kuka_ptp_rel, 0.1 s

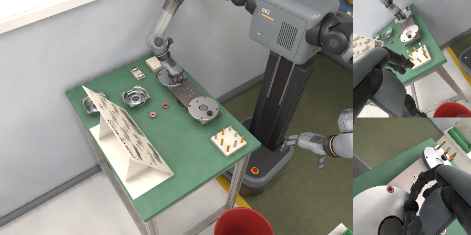R joints 16 86 -47 96 -53 60 76, 400 -313 61, 0 1 -100, -9 100 1, 10, tips 18 27 108, 25 62 109, 6 45 63, -14 43 56. L joints 7 78 7 106 118 -93 -67, 449 380 242, 0 0 -100, 0 100 0, 96, tips 17 13 122, 29 -106 123, 6 -107 125, -18 -107 121. Torso joints 738. Base. Camera 1109 502 1124, -41 -47 -78, -74 68 -3

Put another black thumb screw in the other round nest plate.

R: PTP_REL {A1 -3.92, A2 3.16, A3 0.89, A4 3.77, A5 2.86, A6 -9.09, A7 5.81}
R: GRIP(0.0)
